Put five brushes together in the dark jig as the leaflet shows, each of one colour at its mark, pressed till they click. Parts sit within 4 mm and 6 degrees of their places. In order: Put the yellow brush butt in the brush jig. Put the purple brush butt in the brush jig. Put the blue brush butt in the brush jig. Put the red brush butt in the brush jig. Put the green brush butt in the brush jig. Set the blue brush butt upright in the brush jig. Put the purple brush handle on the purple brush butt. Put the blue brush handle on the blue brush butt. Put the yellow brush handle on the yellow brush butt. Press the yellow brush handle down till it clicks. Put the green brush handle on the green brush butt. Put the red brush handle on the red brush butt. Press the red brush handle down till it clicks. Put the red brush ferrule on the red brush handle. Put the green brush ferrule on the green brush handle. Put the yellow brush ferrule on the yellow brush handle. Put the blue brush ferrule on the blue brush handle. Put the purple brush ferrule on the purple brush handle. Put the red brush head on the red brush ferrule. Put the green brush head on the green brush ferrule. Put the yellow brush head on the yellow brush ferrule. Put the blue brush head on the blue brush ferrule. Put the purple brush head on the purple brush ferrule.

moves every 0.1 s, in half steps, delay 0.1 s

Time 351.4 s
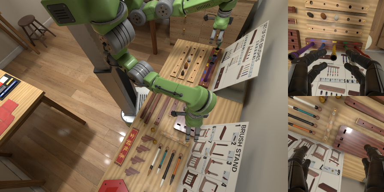C560 R528673304500600500508500600126t518426647i518574647m482574647r482426647e475634355 L579660424501600501540499592043t519529647i518471646m482471647r482529647e510618452

Re502500500 L410546463500488502500e444560499
Re500496500 L412550463498488502500e444556503
L414560467498488504500e448554505
Re502502500 L420564468500490502500e450552507
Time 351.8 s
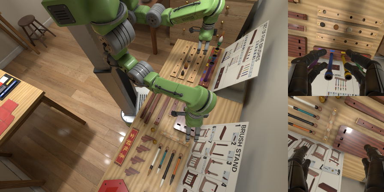C560 R528673304500600500508500600126t518426647i518574647m482574647r482426647e475634355 L561669416501600500532499595043t519529647i518471646m482471647r482529647e497630452

L426574470500492502500
L436582473
L449592481500496502500
L463596486
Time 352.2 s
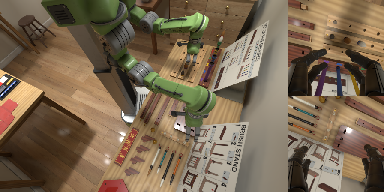C560 R528673304500600500508500600126t518426647i518574647m482574647r482426647e475634355 L546684409500600501526499596043t519529647i518471646m482471647r482529647e487640454

L478600493
L490596499498500500500
L496576502
L498554502
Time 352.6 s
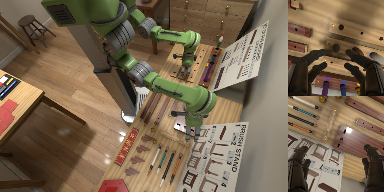C560 R528673304500600500508500600126t518426647i518574647m482574647r482426647e475634355 L541704407500600501525499597043t519529647i518471646m482471647r482529647e483650456

L498528502
L498510502
hold
hold
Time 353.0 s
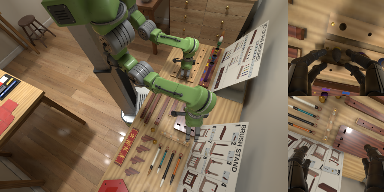C560 R528673304500600500508500600126t518426647i518574647m482574647r482426647e475634355 L541712407500600501525499597043t519529647i518471646m482471647r482529647e482653456

L502498502t500494500i500505501m500506500r500494500
L504496502t500489500i500510501m500512500r500489500
Lt500488500i500511500m500513500r500488500
Lt500488500i500513500m500513500r500488500
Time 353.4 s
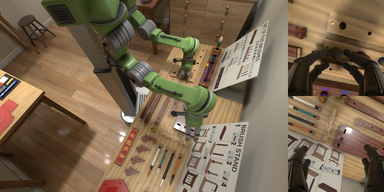C560 R528673304500600500508500600126t518426647i518574647m482574647r482426647e475634355 L542712407500600501525500597030t519522647i518476647m482477647r482523647e483653456

L496498502t500497499i500506498m500506498r500495498
Lt500486494i500522491m500521491r500479491
L498498502t500474486i500537478m500535478r500465479
L500498502498500498500t500465479i500545468m500541469r500458470
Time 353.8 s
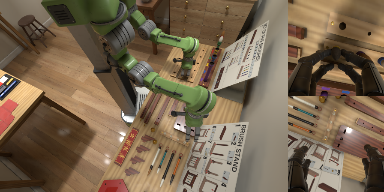C560 R528673304500600500508500600126t518426647i518574647m482574647r482426647e475634355 L541711407500600501525499597015t519515646i518484646m482493643r482508643e482653456

Li500544469m500534474r500466475
Li500545469m500534474r500466475
hold
L498496500i500546468
L498482500
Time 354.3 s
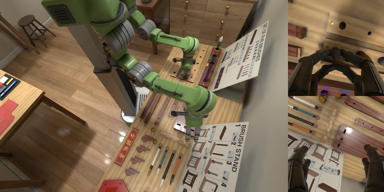C560 R528673304500600500508500600126t518426647i518574647m482574647r482426647e475634355 L542711407501600500525500597013t519514645i518484645m482495642r482505641e482653457

L498466502
L500442502
L504422504
L514406505
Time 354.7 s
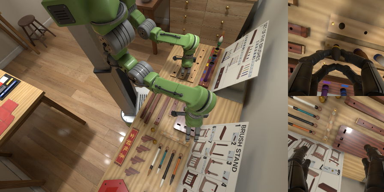C560 R528673304500600500508500600126t518426647i518574647m482574647r482426647e475634355 L542705407501600500525500597013t519514645i518485645m482495642r482505641e482651457

L522402507500502502500
L535402510500504502500
L547406513502506502500
L559414515502508500500
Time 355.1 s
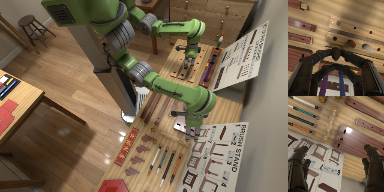C560 R528673304500600500508500600126t518426647i518574647m482574647r482426647e475634355 L546685408500600499526501596013t519514645i518485645m482495642r482505641e487641454

L569424516500508500500
L579436520500510500500
L585446521500514500500
L589458521500516498500
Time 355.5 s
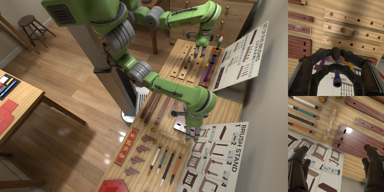C560 R528673304500600500508500600126t518426647i518574647m482574647r482426647e475634355 L561670411500600500532500595013t519514645i518485645m482495642r482505641e498630450

L593468521500516498500e573460488
L593478521500514498500e574462490
L589486521500512498500e568470492
L571494518500508496500e554484495
